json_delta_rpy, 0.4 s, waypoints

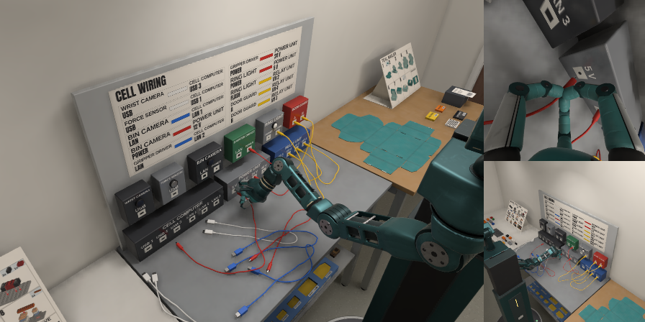R 43 -672 40, -1 -69 -73, -87 -36 35, 1, tips 0 -10 138, 5 3 135, -9 5 138. Base. Camera 761 10 976, -57 -55 -61, -70 72 1

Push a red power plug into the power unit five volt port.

{"arm": {"position": {"x": 0.8, "y": -11.1, "z": 0.3}, "rotation": {"roll": 1.8, "pitch": -0.4, "yaw": 0.0}, "thumb": {"thumb_x": 0.0, "thumb_y": 11.0, "thumb_z": -8.3}, "index": {"index_x": -10.0, "index_y": -6.0, "index_z": -7.5}, "middle": {"middle_x": 13.9, "middle_y": -8.0, "middle_z": -11.4}}, "base": {"forward": -0.1, "left": 0.0, "turn_left": 0.0}}
